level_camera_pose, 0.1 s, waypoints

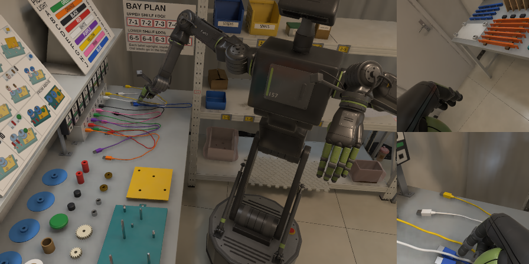R -250 843 1387, -56 83 1, 3 1 100, 11, tips 15 28 124, 15 65 125, 7 43 74, -10 40 66, -21 39 59. L 354 516 598, 0 100 0, 44 0 90, 96, tips 15 12 123, 21 -106 124, 4 -106 125, -13 -107 122, -28 -104 102. Base. Camera 889, 3 60 80, 100 -6 0
R437711597444583501503501600011t500500500i500500500m500500500r500500500l500500500 L588629400500600500544500590096t500500500i500500500m500500500r500500500l500500500 B500500500

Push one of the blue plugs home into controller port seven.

R435711596445583502503500600015t500496500i500504500m500500499r500500499l499500499 L589629399500600500544500590096
